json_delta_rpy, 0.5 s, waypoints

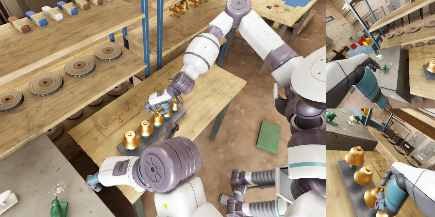R 681 -81 144, 0 0 -100, 98 19 0, 11, tips 24 36 133, 26 80 135, 9 54 93. L 594 399 437, 0 -1 -100, -97 -24 0, 119, tips 21 14 152, 30 -130 154, 6 -130 154. Base. Camera 445 544 992, 20 -61 -77, -94 -34 3

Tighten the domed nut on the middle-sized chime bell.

{"right": {"position": {"x": -0.2, "y": -0.4, "z": 0.0}, "rotation": {"roll": 0.1, "pitch": 0.0, "yaw": -1.3}, "grip": 0.03, "thumb": {"thumb_x": 0.0, "thumb_y": 4.0, "thumb_z": 0.0}, "index": {"index_x": 1.2, "index_y": -7.2, "index_z": 0.1}, "middle": {"middle_x": 0.0, "middle_y": 0.0, "middle_z": 0.1}}, "left": {"position": {"x": -0.1, "y": -0.4, "z": 0.2}}, "base": {"forward": 0.0, "left": -0.1, "turn_left": 0.0}}
